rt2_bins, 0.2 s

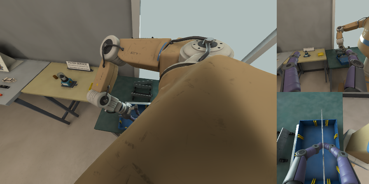R 160 -236 119, -50 -32 -80, -46 88 -6, 0, tips 0 -6 145, 0 6 146. L 343 358 503, 33 -94 -7, -94 -33 -3, 126, tips 0 75 146, 0 -74 147. Base. Head -58 56. Camera 52 -57 709, 30 -48 -83, -85 -53 0

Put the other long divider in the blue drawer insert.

0 124 136 124 131 128 128 254 128 128 128 128 128 128 128 128 128 128 128 128 0 128 128 128 128 128 128 128 128 128 128 128
